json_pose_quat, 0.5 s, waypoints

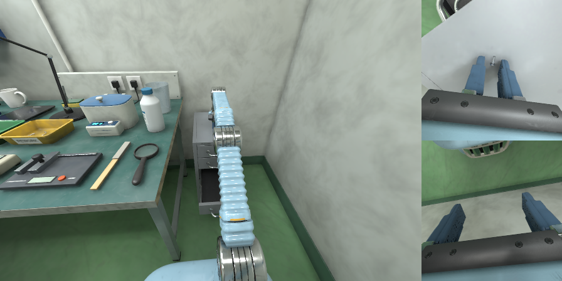R 311 24 860, 0 0 -100, 0 100 0, 94. L 66 803 634, 0 0 -100, -77 64 0, 24. Camera -23 90 1082, 6 81 -58, 100 -7 0
{"right": {"position": [0.311, 0.024, 0.860], "rotation": [0.001, 0.000, -1.000, 0.001], "gripper": 0.094}, "left": {"position": [0.066, 0.803, 0.634], "rotation": [0.001, 0.423, -0.906, -0.001], "gripper": 0.024}}

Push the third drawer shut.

{"right": {"position": [0.311, 0.025, 0.860], "rotation": [0.001, 0.000, -1.000, 0.000]}, "left": {"position": [0.066, 0.799, 0.664], "rotation": [-0.006, 0.423, -0.906, -0.015]}}
